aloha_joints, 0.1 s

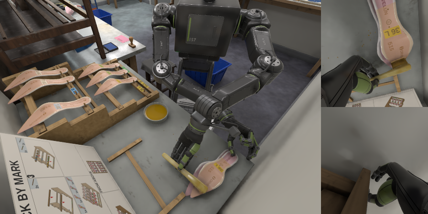R joints 61 -7 -94 64 -29 -39 20, 597 214 818, 98 -2 -21, 4 100 7, 40, tips 14 20 125, 23 74 126, 6 75 125, -10 40 66, -22 39 60. L joints 81 8 -84 53 -112 57 31, 711 -1 856, 87 -34 -35, 36 -4 93, 4, tips 14 -41 122, 21 -57 126, 4 -62 126, -14 -63 122, -28 -65 110. Torso joints 330. Base. Camera 924 -16 1387, -65 -16 -75, -23 97 -1
[1.407, 0.133, -1.471, 0.931, -1.947, 0.996, 0.539, 0.04, 0.014, -0.041, 0.122, 0.021, -0.057, 0.126, 0.004, -0.062, 0.126, -0.014, -0.063, 0.122, -0.028, -0.065, 0.110, 1.071, -0.130, -1.636, 1.113, -0.511, -0.673, 0.358, 0.42, 0.014, 0.020, 0.125, 0.023, 0.074, 0.126, 0.006, 0.075, 0.125, -0.010, 0.040, 0.066, -0.022, 0.039, 0.060, 0.330, 0.000, 0.000, 0.000]

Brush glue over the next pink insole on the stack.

[1.410, 0.131, -1.473, 0.951, -1.954, 1.004, 0.565, 0.00, 0.019, -0.060, 0.114, 0.020, -0.044, 0.120, 0.004, -0.062, 0.125, -0.013, -0.057, 0.120, -0.028, -0.065, 0.109, 1.062, -0.129, -1.634, 1.104, -0.522, -0.664, 0.375, 0.42, 0.026, 0.019, 0.125, 0.023, 0.074, 0.126, 0.006, 0.075, 0.125, -0.010, 0.040, 0.066, -0.021, 0.039, 0.060, 0.330, 0.000, 0.000, 0.000]
